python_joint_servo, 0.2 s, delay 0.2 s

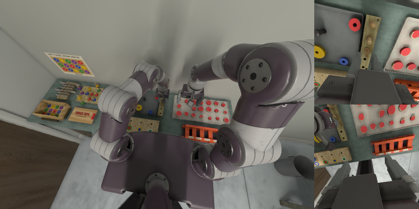R joints -16 10 6 127 0 37 16, 345 -106 319, 0 0 -100, 0 -100 0, 94. L joints -19 41 48 60 0 31 20, 469 45 90, -1 0 -100, 0 -100 0, 29. Torso joints 837. Base. Camera 7 10 874, 47 8 -88, 16 -99 0
right.servo_j([-0.284, 0.174, 0.113, 2.213, -0.001, 0.643, 0.285])
right.gripper.move(0.094)
left.servo_j([-0.339, 0.716, 0.834, 1.048, 0.001, 0.547, 0.342])
left.gripper.move(0.029)
torso.move(0.837)
base.move(0.000, 0.000, 0.000)

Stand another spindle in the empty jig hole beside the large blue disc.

left.servo_j([-0.342, 0.803, 0.831, 1.000, 0.002, 0.511, 0.344])
